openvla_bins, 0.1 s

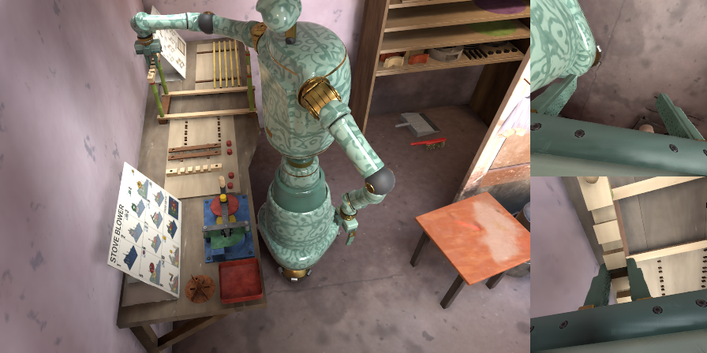R -529 -527 1830, 4 68 74, 100 -8 1, 23. L 330 235 1655, -3 67 74, 32 71 -63, 110. Base. Camera 2020, -4 -68 -73

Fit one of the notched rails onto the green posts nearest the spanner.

128 128 128 128 128 128 0 128 128 128 128 128 128 255 128 128 128
